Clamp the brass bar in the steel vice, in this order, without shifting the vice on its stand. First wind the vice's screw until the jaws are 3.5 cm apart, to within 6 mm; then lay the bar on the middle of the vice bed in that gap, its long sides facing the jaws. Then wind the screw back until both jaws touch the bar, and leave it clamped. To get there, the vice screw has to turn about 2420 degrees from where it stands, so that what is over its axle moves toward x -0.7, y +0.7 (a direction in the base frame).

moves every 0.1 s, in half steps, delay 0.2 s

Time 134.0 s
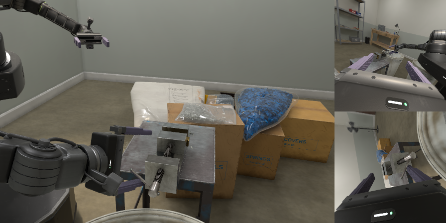C523 R491579385556539573489591459110e375532356 L422543540541507409409498459110e321498587

R566518467
R551548472
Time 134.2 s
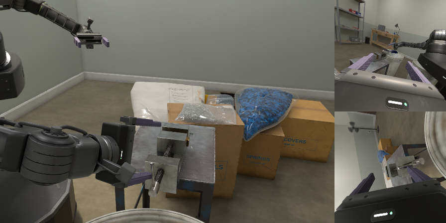C523 R497577383555539574490591460110e384531357 L422543540541507409409498459110e321498587

R531566482
R500570496
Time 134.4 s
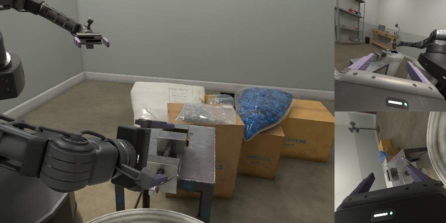C523 R504580380555538574490591460110e393533360 L422543540541507409409498459110e321498587

R471560508
R438538515
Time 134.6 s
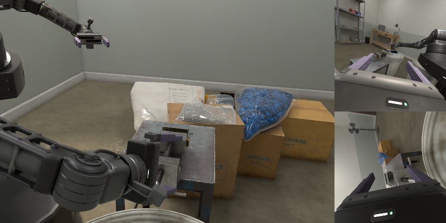C523 R507588379555538574490591460110e396537362 L422543540541507409409498459110e322498587

R420510523
R421478526
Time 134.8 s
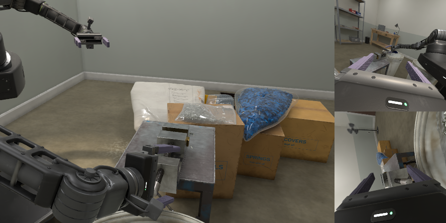C523 R502594380556539574490591460110e389539362 L422543540541507409409498459110e321498587

R437452530
R471432526
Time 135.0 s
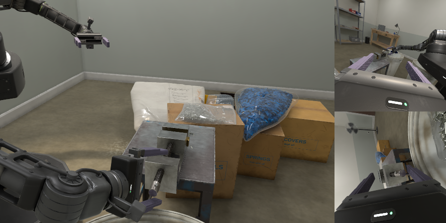C523 R493594382556539573490591459110e378539359 L422543540541507409409498459110e321498587

R503424519
R526440507
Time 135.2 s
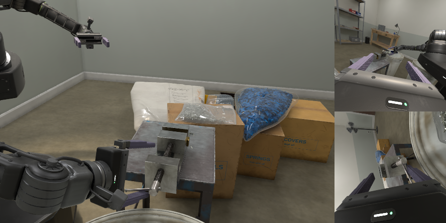C523 R488586385556539573490591459110e372535357 L422543540541507409409498459110e321498587

R537464493
R525482492
